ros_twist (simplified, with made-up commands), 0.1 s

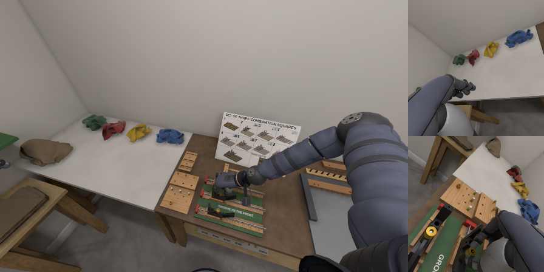R 433 -176 81, 4 7 -100, 55 83 8, 4, tips 15 32 125, 16 57 125, 6 45 63, -10 41 57, -22 41 51. L 371 369 479, 0 0 -100, -100 0 0, 96, tips 15 12 123, 21 -106 124, 4 -106 125, -13 -107 122, -28 -104 102. Base. Camera 130 -21 746, 72 -17 -68, -24 -97 0

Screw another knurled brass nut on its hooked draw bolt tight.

right_twist: {linear: {x: -0.001, y: -0.008, z: 0.004}, angular: {x: 0.00, y: 0.06, z: -2.08}}
right_gripper: {position: 0.000}
right_thumb: {thumb_x: 0.000, thumb_y: 0.000, thumb_z: 0.000}
right_index: {index_x: 0.000, index_y: 0.000, index_z: 0.000}
right_middle: {middle_x: 0.000, middle_y: 0.000, middle_z: 0.000}
right_ring: {ring_x: 0.002, ring_y: 0.017, ring_z: -0.005}
right_little: {little_x: 0.000, little_y: 0.000, little_z: 0.000}
left_twist: {linear: {x: 0.000, y: 0.000, z: 0.000}, angular: {x: 0.00, y: 0.00, z: 0.00}}
left_gripper: {position: 0.096}
left_thumb: {thumb_x: 0.000, thumb_y: 0.000, thumb_z: 0.000}
left_index: {index_x: 0.000, index_y: 0.000, index_z: 0.000}
left_middle: {middle_x: 0.000, middle_y: 0.000, middle_z: 0.000}
left_ring: {ring_x: 0.000, ring_y: 0.000, ring_z: 0.000}
left_little: {little_x: 0.000, little_y: 0.000, little_z: 0.000}
cmd_vel: {linear: {x: 0.000, y: 0.000}, angular: {z: 0.00}}
